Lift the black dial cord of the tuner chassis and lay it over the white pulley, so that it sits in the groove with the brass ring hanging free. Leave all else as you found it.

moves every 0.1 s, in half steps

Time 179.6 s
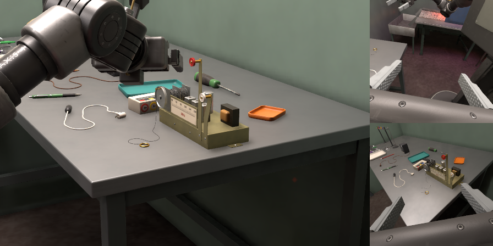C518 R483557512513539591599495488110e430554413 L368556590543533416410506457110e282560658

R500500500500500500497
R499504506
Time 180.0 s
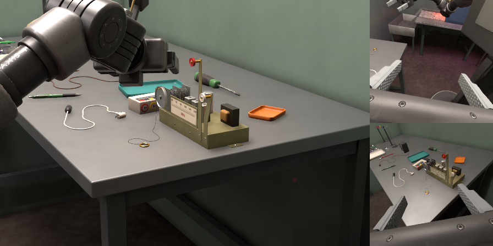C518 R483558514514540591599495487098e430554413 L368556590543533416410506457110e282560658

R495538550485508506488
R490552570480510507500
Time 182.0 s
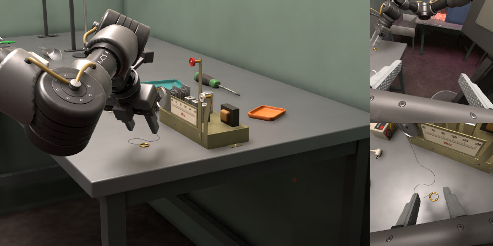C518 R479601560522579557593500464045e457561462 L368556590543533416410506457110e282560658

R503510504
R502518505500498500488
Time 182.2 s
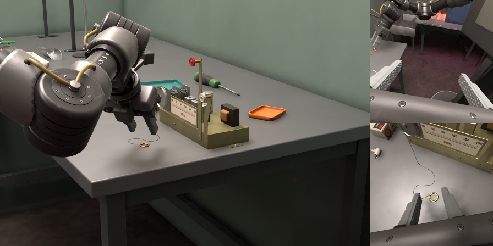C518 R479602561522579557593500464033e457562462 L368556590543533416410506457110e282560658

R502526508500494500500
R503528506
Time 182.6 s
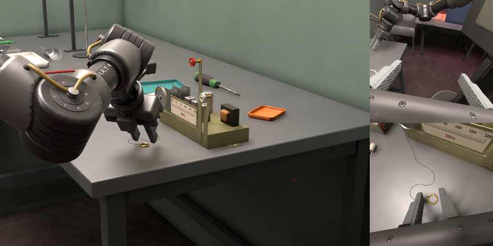C518 R479607562520579558594500467030e456564462 L368556590543533416410506457110e282560658

R499516502
R500512500
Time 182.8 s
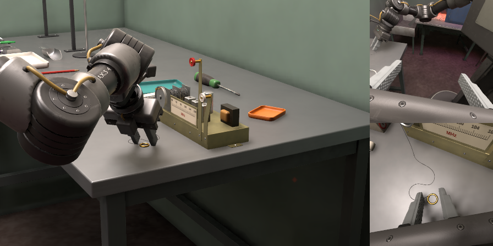C518 R479609562520579558594500467030e455565462 L368556590543533416410506457110e282560658

R500506500
hold
R498504499
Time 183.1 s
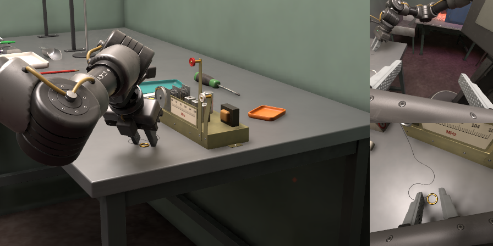C518 R479609562520579558594500467030e455566462 L368556590543533416410506457110e282560658

R498504499500498500470
hold
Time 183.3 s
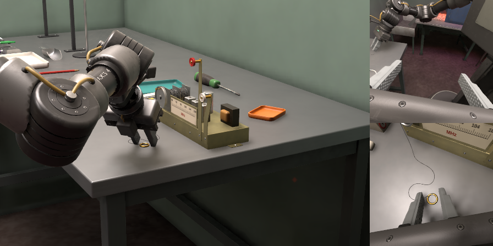C518 R479609562520579558595500467027e455566462 L368556590543533416410506457110e282560658

hold
hold
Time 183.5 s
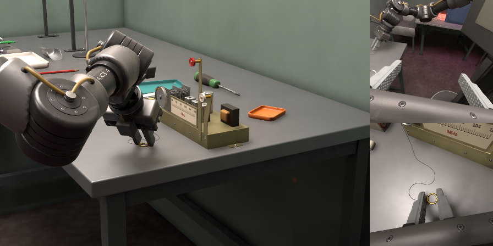C518 R479609562520579558595500467021e455566462 L368556590543533416410506457110e282560658

hold
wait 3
R503492499500502500500
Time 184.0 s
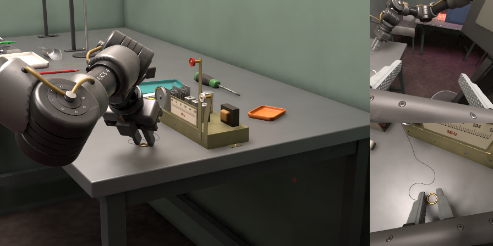C518 R479609562520579558595500467021e455566462 L368556590543533416410506457110e282560658

R505478496
R509456491500502500500
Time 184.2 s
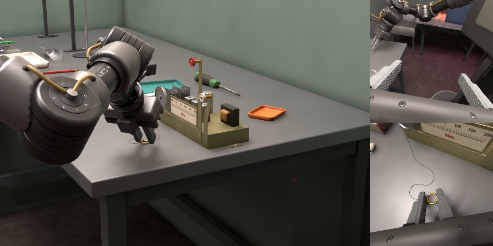C518 R480607561521579558594500467021e455565462 L368556590543533416410506457110e282560658

R512438486500504500500
R521430480
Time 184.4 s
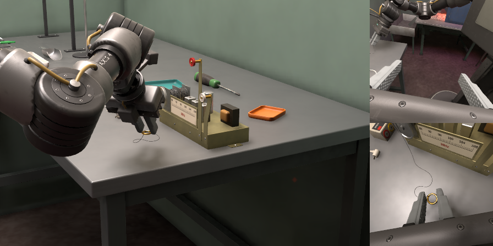C518 R481600560522579558594500465021e457561461 L368556590543533416410506457110e282560658

R525434473500506500500e527442481
R529446468500516500500e525438475
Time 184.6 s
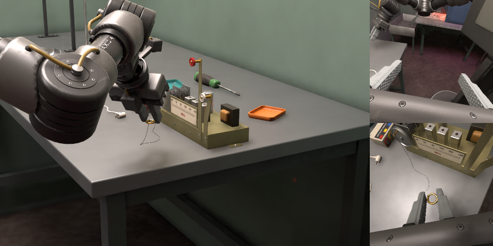C518 R484593557523579557593500462021e460556460 L368556590543533416410506457110e282560658

R531452465500528500500e521440475
R539444455501534498500e518432471
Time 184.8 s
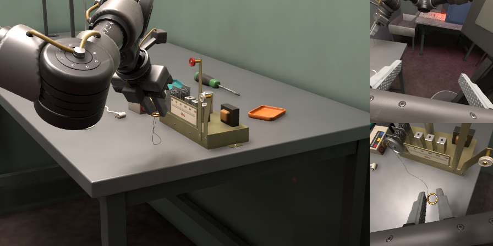C518 R487589553529579555588500453021e462550457 L368556590543533416410506457110e282560658

R547432444501536498500e517420466
R556424437501536498500e515410460
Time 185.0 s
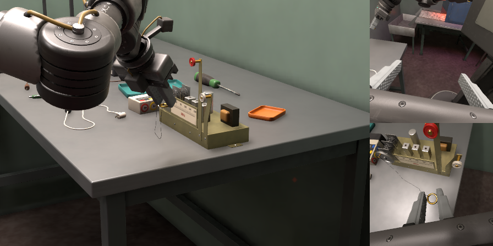C518 R492581547537578551581499442021e464542453 L368556590543533416410506457110e282560658

R557424436500534500500e511410467
R556426437500534500500e508418474
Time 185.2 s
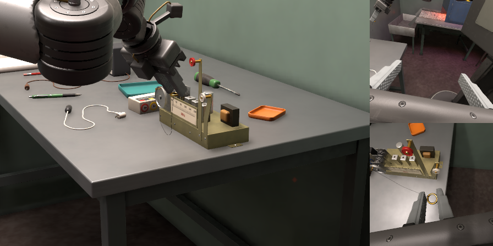C518 R498574540543578546574500433021e465533450 L368556590543533416410506457110e282560658

R550432443501536498500e505428480
R540450458501532498500e504446493
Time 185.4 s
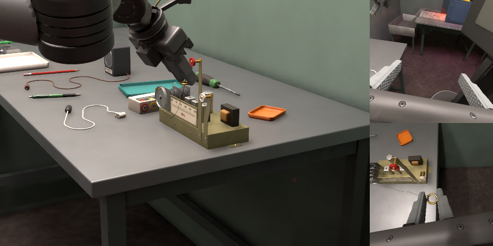C518 R503567535549577541565500424021e465525448 L368556590543533416410506457110e282560658

R529466473501526498500e504464505
R533472482500518500500e504468505
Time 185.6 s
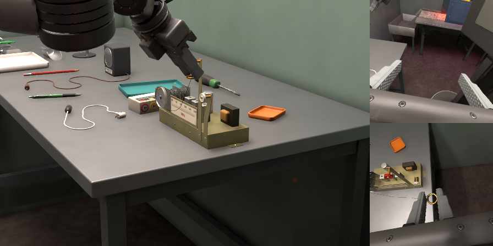C518 R506564532552577537558500419021e466521448 L368556590543533416410506457110e282560658

R541472489500510500500e503472504
R549476495500506500500e504474505
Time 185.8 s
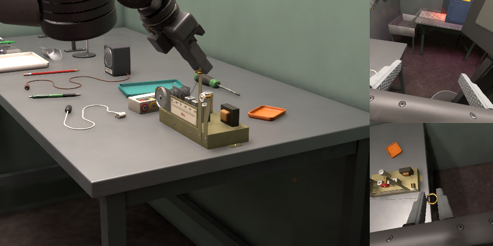C518 R510561531553577536556500417021e466518448 L368556590543533416410506457110e282560658

R551482503500506500500e507480516
R543486508e509484517
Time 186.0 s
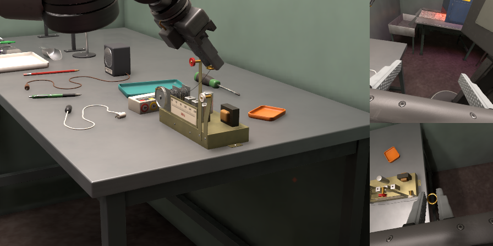C518 R516560532553577534554500416021e466516449 L368556590543533416410506457110e282560658

R532492509501502498500e505490512
R516496504501502498500
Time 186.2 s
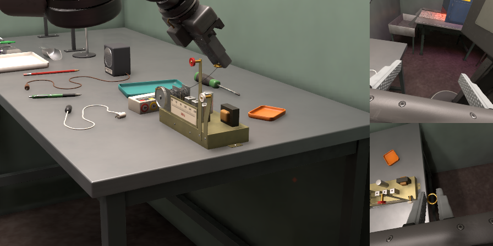C518 R519559533554577534554500416021e467515451 L368557590543533416410506457110e282560658

hold
R500498500
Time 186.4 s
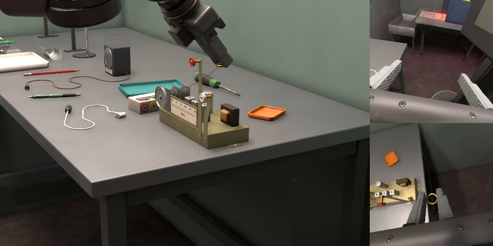C518 R519559532554577534553500415021e467514451 L368556590543533416410506457110e283561658

hold
hold
hold
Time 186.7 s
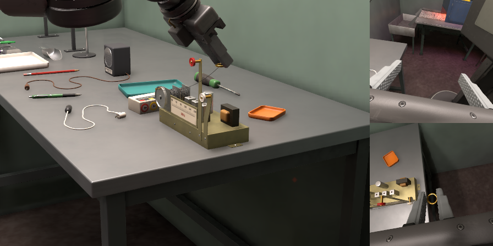C518 R519559532554577534553500415021e467514451 L368556590543533416410506457110e283561658

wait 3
R503508495
R506516490
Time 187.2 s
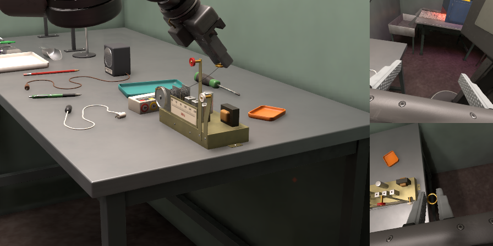C518 R519560532554577534553500415021e467515451 L368556590543533416410506457110e283561658

R509530484
R510540483
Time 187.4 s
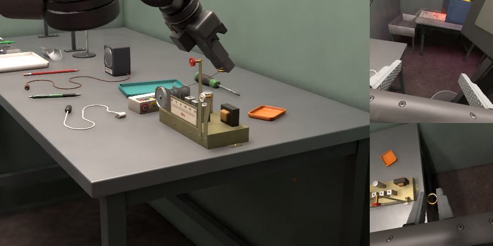C518 R520562531554577534553500415021e467516449 L368556590543533416410506457110e283561658

R508544486
R506544490
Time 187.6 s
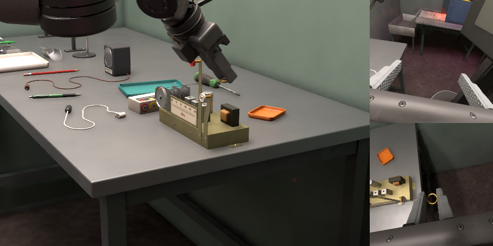C518 R521567529554577534553500415021e466518448 L368556590543533416410506457110e283561658

R505540491
R502538492
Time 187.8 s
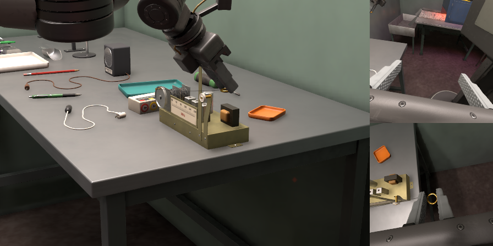C518 R521571528554577534553500415021e465519446 L368556590543533416410506457110e283561658

R501538494
R501542498
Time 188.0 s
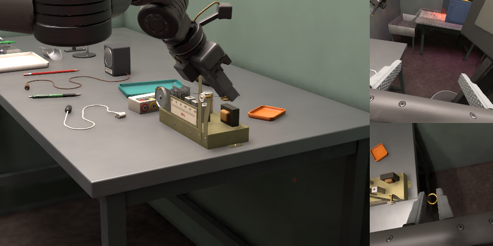C518 R521575528554577534553500415021e465521446 L368556590543533416410506457110e283561658

R499548502
R495552509
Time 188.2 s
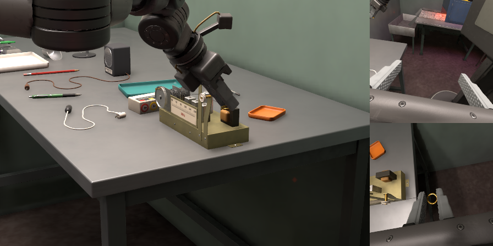C518 R521580528554577534553500415021e465522446 L368556590543533416410506457110e283561658

R491554516
R485556523
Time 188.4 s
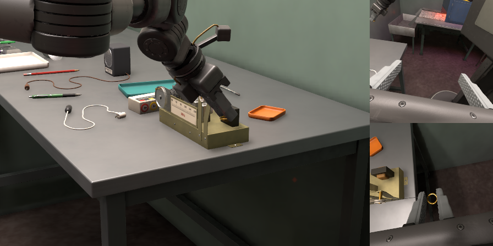C518 R521585529554577534553500415021e465525447 L368556590543533416410506457110e283561658

R481552530
R477546537
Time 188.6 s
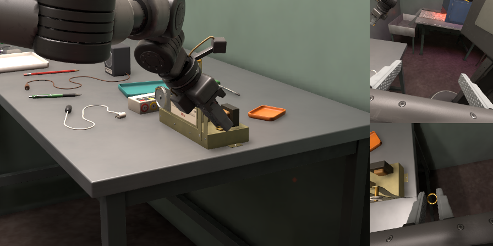C518 R519591532554577534553500415021e466527449 L368556590543533416410506457110e283561658

R475536545
R471528548
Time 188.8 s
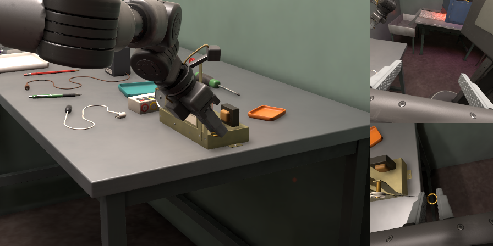C518 R517594535554577534553500415021e467530452 L368556590543533416410506457110e283561658

R477514540
R482508529e507502525
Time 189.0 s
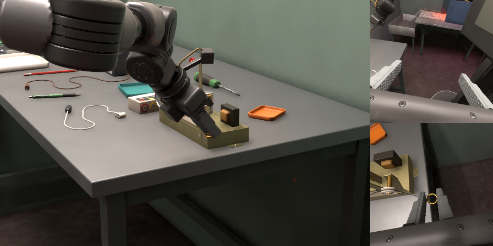C518 R514597541554577534553500415021e467531456 L368556590543533416410506457110e283561658

R490504513
R497500505
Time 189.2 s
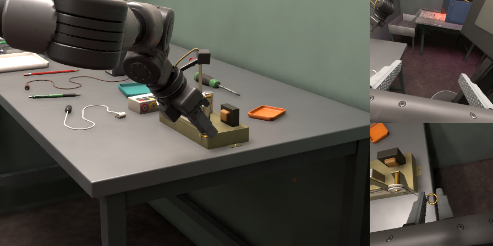C518 R513597543554577534553500415021e468531458 L368556590543533416410506457110e283561658

hold
hold
R500498500500500500512
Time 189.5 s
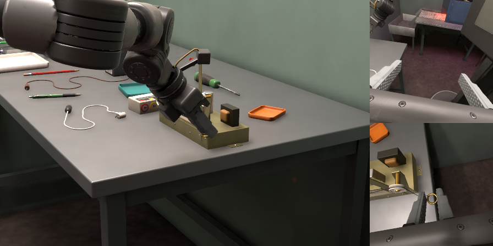C518 R513597543554577534553500415021e468531458 L368556590543533416410506457110e283561658

hold
hold
